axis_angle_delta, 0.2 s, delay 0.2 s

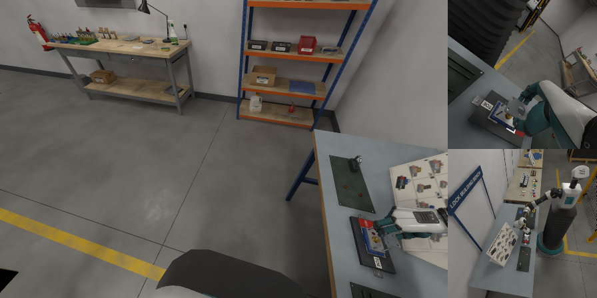R 374 -458 106, 1 0 -100, 1 100 0, 35, tips 15 22 124, 23 72 125, 6 72 125, -10 42 56, -22 42 51. Base. Camera 69 15 691, 66 19 -73, 26 -96 0

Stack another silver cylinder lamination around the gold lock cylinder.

position: -0.1 0.1 -1.4; rotation: -0.12 0.72 -0.68 0.7; gripper: 2.0; thumb: 0.1 2.0 -0.5; index: -0.1 -1.1 -0.2; middle: 0.0 -1.0 -0.3; ring: 0.0 -0.1 0.1; little: 0.1 -0.1 0.1
